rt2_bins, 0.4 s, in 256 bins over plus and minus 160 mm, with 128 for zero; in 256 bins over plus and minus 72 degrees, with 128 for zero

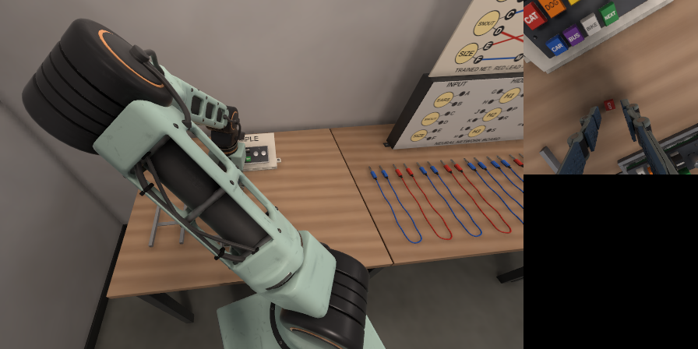R 461 45 46, -1 0 -100, -45 -89 0, 38. Base. Camera -7 109 665, 61 -22 -77, -34 -94 0

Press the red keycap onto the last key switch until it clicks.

0 128 128 126 128 128 128 184 128 128 128
